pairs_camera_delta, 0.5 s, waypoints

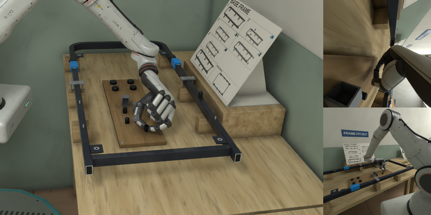R -51 72 1467, -44 85 -29, 85 28 -45, 1, tips 25 50 155, 26 80 157, 9 63 93, -14 59 83, -31 58 76. Base. Camera 764, 6 -89 -45

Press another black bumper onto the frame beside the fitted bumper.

position x=-1 y=+10 z=+5 grip=-1 thumb thumb_x=+0 thumb_y=+3 thumb_z=-1 index index_x=+0 index_y=-3 index_z=-1 middle middle_x=+0 middle_y=+0 middle_z=+0 ring ring_x=+0 ring_y=+0 ring_z=+0 little little_x=+1 little_y=+0 little_z=+1 | base forward=+0 left=+0 turn_left=+0.0
